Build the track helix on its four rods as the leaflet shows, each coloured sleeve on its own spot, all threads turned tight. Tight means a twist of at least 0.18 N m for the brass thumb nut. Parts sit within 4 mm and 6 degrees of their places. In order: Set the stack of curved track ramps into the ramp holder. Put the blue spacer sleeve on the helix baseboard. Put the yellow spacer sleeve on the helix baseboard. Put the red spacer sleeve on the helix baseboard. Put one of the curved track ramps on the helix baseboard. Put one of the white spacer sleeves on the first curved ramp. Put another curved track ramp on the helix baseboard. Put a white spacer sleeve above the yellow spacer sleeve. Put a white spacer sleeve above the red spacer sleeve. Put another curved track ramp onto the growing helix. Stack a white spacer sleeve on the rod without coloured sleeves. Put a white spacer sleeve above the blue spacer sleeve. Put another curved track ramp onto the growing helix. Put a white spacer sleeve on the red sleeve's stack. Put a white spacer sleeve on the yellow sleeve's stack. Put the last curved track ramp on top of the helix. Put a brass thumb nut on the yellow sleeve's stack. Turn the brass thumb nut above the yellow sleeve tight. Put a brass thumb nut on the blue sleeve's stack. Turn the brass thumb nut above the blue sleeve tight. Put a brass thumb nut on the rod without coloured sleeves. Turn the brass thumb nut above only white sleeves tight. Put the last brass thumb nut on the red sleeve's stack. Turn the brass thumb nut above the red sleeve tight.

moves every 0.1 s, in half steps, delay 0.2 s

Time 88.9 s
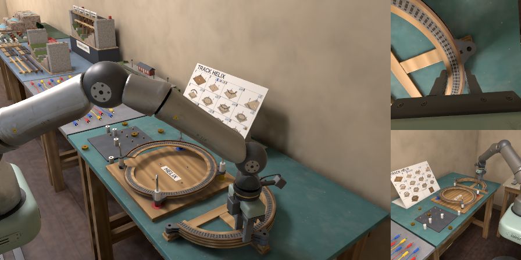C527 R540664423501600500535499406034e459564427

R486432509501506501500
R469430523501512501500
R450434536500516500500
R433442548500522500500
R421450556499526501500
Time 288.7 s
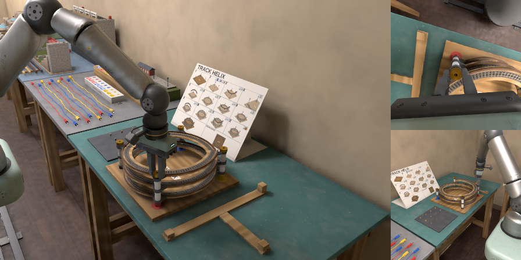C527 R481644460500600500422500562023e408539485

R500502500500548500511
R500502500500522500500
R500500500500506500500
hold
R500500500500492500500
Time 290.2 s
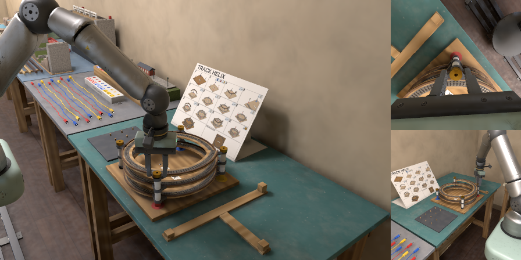C527 R481645460500600500402500480034e407537477

R500500500500392500500
R500500500500392500500
R500500500499392501500
R500500500499390501500
R500500500500390500500
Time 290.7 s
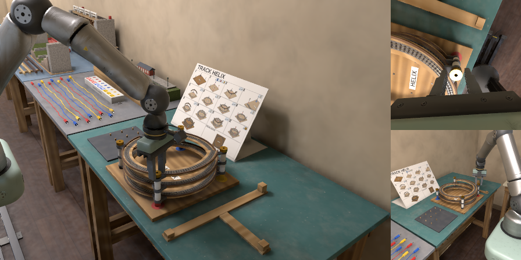C527 R481645460500600500457500410034e406536471

R500500500501392501500e498500460
R500500500501392501500
R501500499500392500500
R500500500500392500500
R500502500500390500500
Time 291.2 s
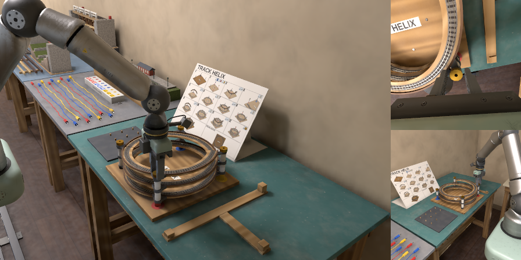C527 R481645460500600500557500418034e406536461

R500502500500390500500
R500500500500392500500
R500498500500392500500
R500500500500392500500
R499500501501392501500
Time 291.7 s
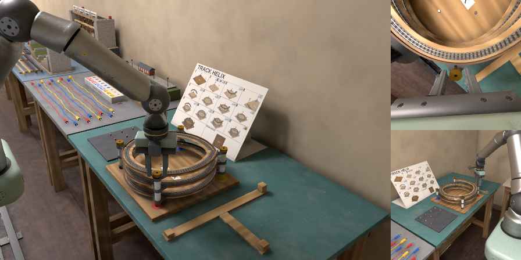C527 R481645460500600499598500518034e405537452

R500500500501396501500
R501500499501422499500
R500500500501454499500
R500500500500478500500
hold
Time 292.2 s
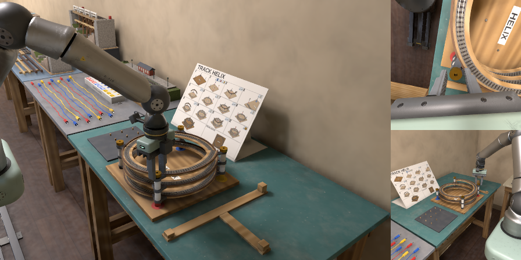C527 R481645460500600500549500587034e405539444

hold
R499500501500500500466
hold
R500500500
hold
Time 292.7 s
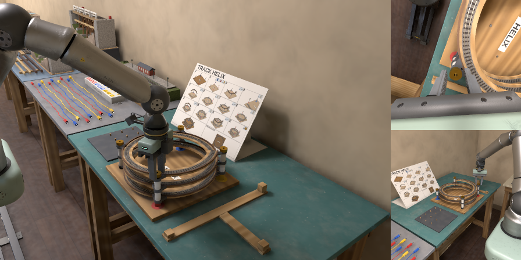C527 R481645460500600500543500590023e405539444

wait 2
R500500500500548500500
R500500500500594500500
R500500500500608500500
R500500500500608500500
R500500500500608500500
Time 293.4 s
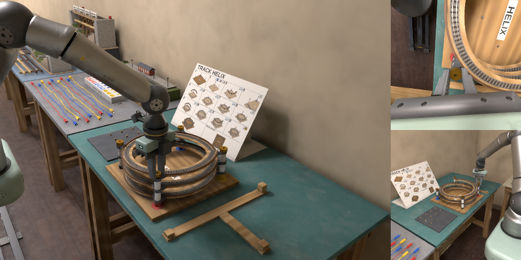C527 R481645460500600500579500562023e405538449

R500500500500608500500
R500500500500610500500
R500500500500610500500
R500500500500608500500
R500500500499608501500e503500524
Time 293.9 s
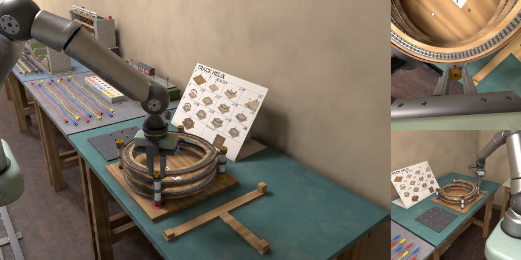C527 R481645460500600500596500473023e405536457

R500500500499610501500
R500500500500610500500
R500500500500608500500
R500500500500608500500
R500502500500610500500
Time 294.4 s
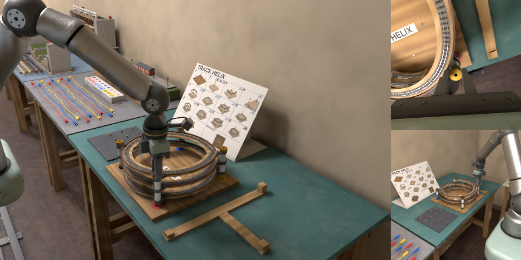C527 R481645460500600500526500403023e406536464

R500502500500610500500
R500502500500608500500
R500502500500608500500
R500502500500610500500
R500502500500610500500
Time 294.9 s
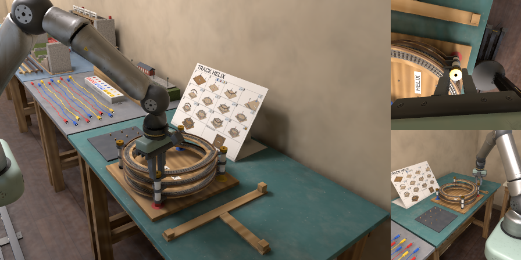C527 R481645460500600500430500429023e407536473

R500502500499608501500
R500502500499608501500
R500502500500610500500
R500502500500610500500
R500502500500608500500
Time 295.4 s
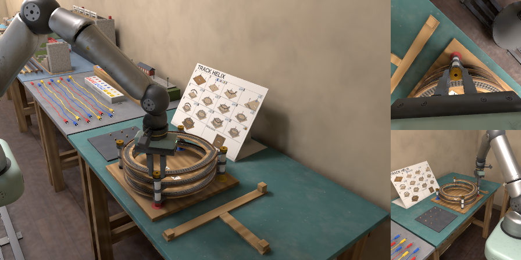C527 R481645460500600500406500535023e408539484

R500502500500604500500
R500502500500578500500
R500502500500546500511
R500502500500522500500
hold
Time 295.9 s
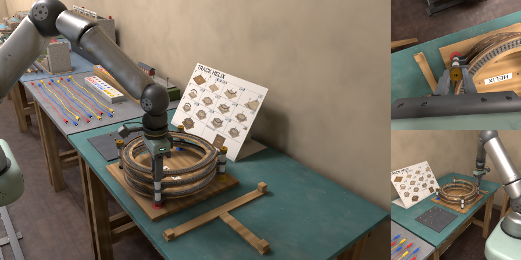C527 R481645460501600500467500594023e409541492

hold
R500498500500492500500
R500498500500454500500
R500500500500412500500
R500500500500394500500
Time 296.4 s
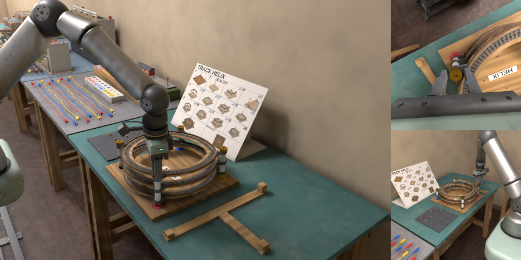C527 R481645460500600500466500594034e409541491

R500500500500392500500
R500500500500390500500
R500500500500390500500
R500500500500392500500e498492460
R500500500500392500500
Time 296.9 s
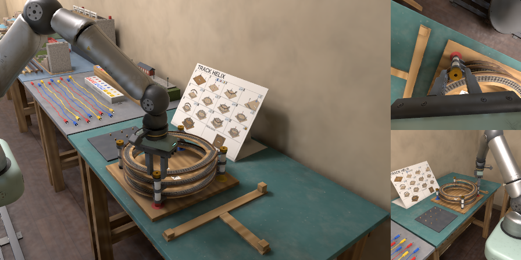C527 R481645460500600500402500522034e408538481

R501500499500392500500
R500500500500392500500
R500500500500390500500
R500500500499390501500
R500500500499392501500
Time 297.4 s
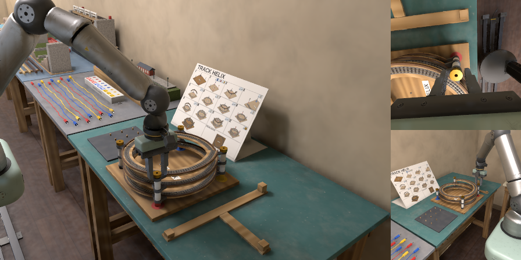C527 R481645460500600500424500435034e407536474

R500500500501392501500
R499500499501392501500
R500500500500390500500
R500500500500392500500
R500500500500392500500
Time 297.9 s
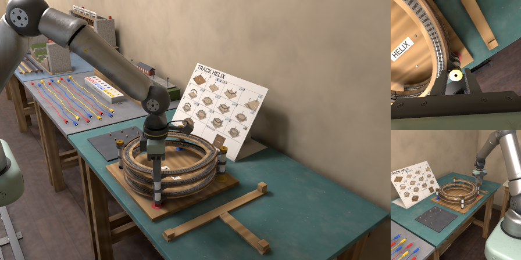C527 R481645460499600500519500402034e406536465

R500500500500390500500
R500500500500392500500
R500500500500392500500
R500500500500394500500
R500500500500416500500e499506467
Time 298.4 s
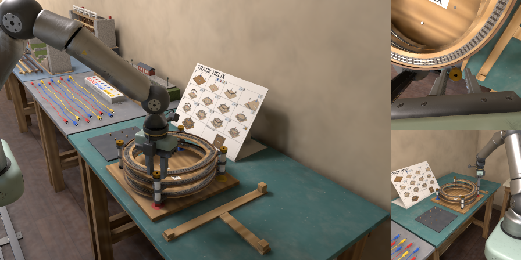C527 R481645460500600499597500477034e405537456

R500500500500444500500
R500500500501472501500
hold
R500500500500500500500
R500500500500500500466
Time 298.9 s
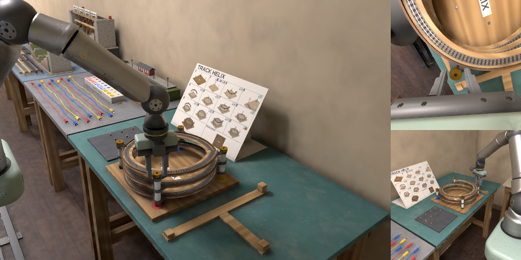C527 R481645460500600500594500533034e405538450

hold
hold
hold
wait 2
R500502500499546499500
R500502500499594499500
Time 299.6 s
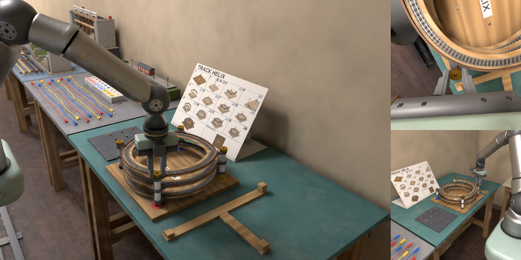C527 R481645460500600500594500533023e405538450

R500502500500608500500
R500502500500608500500
R500502500500610500500
R500502500500610500500
R500502500500608500500
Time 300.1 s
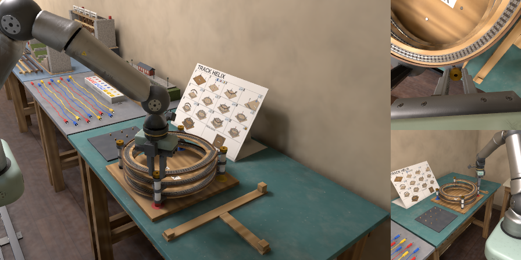C527 R481645460500600500586500449023e406536459

R500502500500608500500
R500502500500610500500
R500502500499610501500
R500502500499608501500
R500502500500608500500
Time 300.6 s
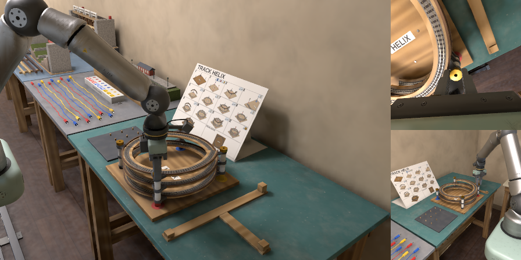C527 R481645460500600500499500400023e406536468

R500502500500610500500
R500502500499610501500
R500502500499608501500
R500502500500608500500
R500502500499610499500
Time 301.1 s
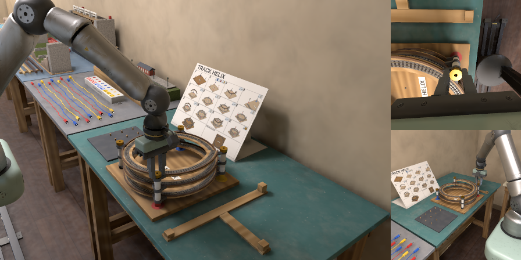C527 R481645460500600501413500450023e407537477

R500502500499610501500
R500502500500610500500e505508528
R500502500500606500500
R500502500500576500500
R501502501500542500500
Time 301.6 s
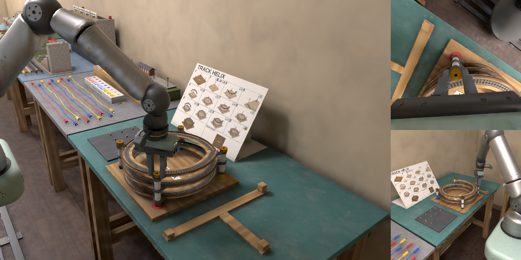C527 R481645460500600500408500539025e408538483

R500502500500518500500
hold
hold
R500500500500500500518
hold
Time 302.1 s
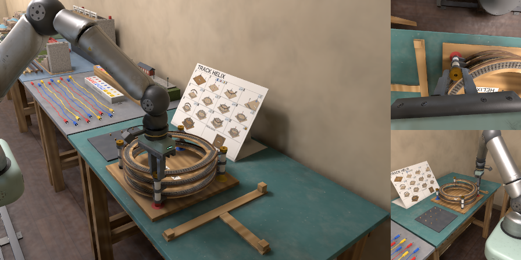C527 R481645460500600501429500571024e409540487

hold
hold
R500490500
R500472500
R494452500
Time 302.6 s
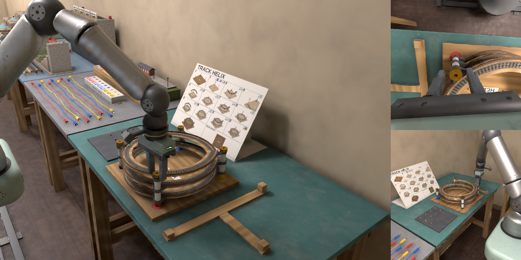C527 R481645460500600501429500571042e408539487

R485436502
R469428502500500500540
R452430503499500501540
R441434504499500501540
R437440505500500500512
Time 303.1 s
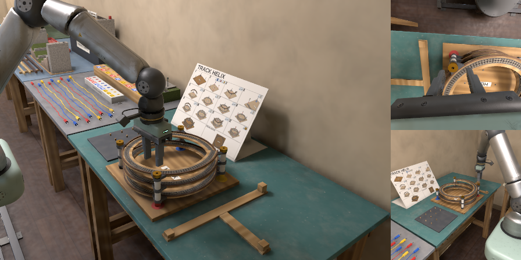C527 R477631460500600501429500571047e400533486

R444450503
R458464503
R475478502
hold
hold
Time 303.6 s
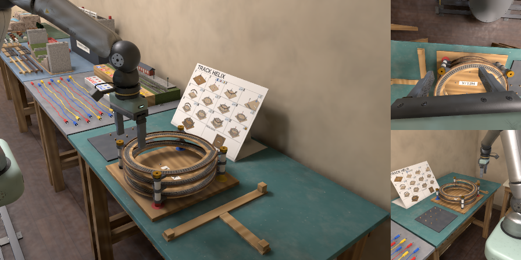C527 R462616461501600500429500571090e380522482

hold
hold
hold
R500500500
hold
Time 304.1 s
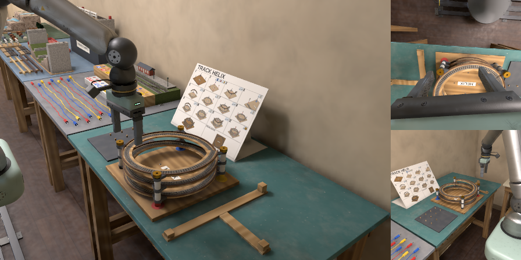C527 R461615461500600500429500571090e380522482

hold
hold
hold
hold
hold
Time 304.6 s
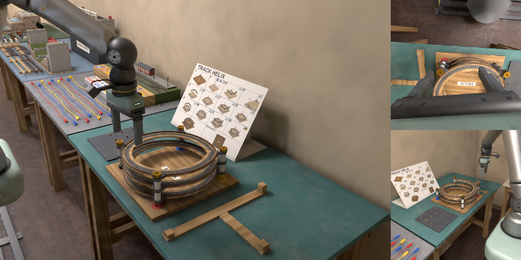C527 R461615461500600500429500571090e380522482

done
